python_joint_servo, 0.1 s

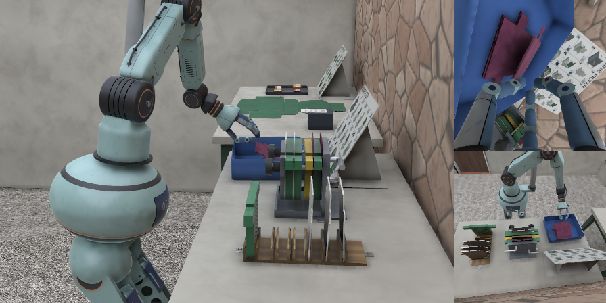R joints -74 42 114 -96 57 153, 294 454 918, 81 7 -58, 58 4 82, 16, tips 0 -17 147, 14 8 146, -13 8 147. Torso joints 280. Base. Camera 455 -1630 1429, -12 96 -26, 99 12 -1
arm.servo_j([-1.299, 0.728, 1.996, -1.681, 0.987, 2.665])
arm.gripper.move(0.016)
arm.move_thumb(0.000, -0.017, 0.147)
arm.move_index(0.014, 0.008, 0.146)
arm.move_middle(-0.013, 0.008, 0.147)
torso.move(0.280)
base.move(0.000, 0.000, 0.000)

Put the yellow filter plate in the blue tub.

arm.servo_j([-1.304, 0.639, 2.059, -1.631, 0.955, 2.628])
arm.move_thumb(0.000, -0.016, 0.147)
arm.move_index(0.013, 0.008, 0.146)
